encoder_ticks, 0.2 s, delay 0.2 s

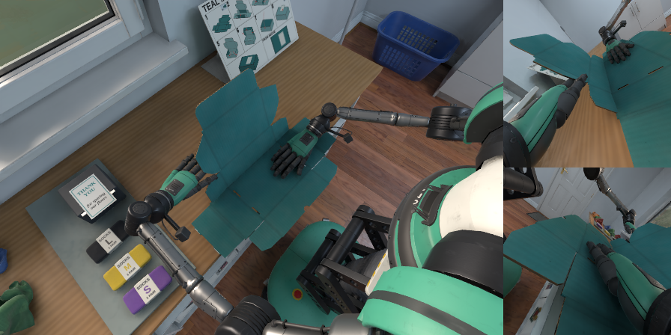R joints 14 38 -31 86 100 -61 -90, 391 -120 729, 4 38 -93, 5 92 38, 31, tips 56 104 74, 27 145 95, 3 155 100, -18 145 97, -40 121 87. L joints 40 28 -22 61 92 -79 -85, 546 177 824, 7 -34 -94, -13 93 -35, 28, tips 55 -104 74, 24 -142 99, 4 -154 102, -17 -145 97, -40 -123 85. Torso joints 283. Base. Camera 248 317 1545, 27 -37 -89, -77 -64 3
2203,2481,1698,3025,3191,1351,1019,31,56,104,74,27,145,95,3,155,100,-18,145,97,-40,121,87,2498,2363,1795,2740,3089,1155,1079,28,55,-104,74,24,-142,99,4,-154,102,-17,-145,97,-40,-123,85,283,0,0,2048

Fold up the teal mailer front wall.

2213,2484,1677,3024,3155,1356,1048,14,54,105,74,27,137,104,6,145,110,-17,138,105,-40,120,89,2528,2359,1761,2696,3112,1021,1128,31,56,-104,74,30,-146,93,4,-154,102,-18,-145,98,-40,-123,85,282,0,0,2048
